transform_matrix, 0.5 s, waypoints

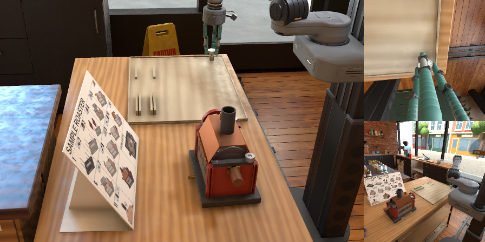R 390 -433 59, 0 0 -100, 63 -77 0, 38. Base. Camera 741 1409 877, -10 -83 -54, -99 11 2
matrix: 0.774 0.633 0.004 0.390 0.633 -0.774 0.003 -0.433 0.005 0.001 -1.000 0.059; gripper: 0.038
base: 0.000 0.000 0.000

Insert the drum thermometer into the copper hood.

matrix: 0.768 0.641 0.010 0.398 0.640 -0.768 0.008 -0.377 0.013 0.000 -1.000 0.105; gripper: 0.028
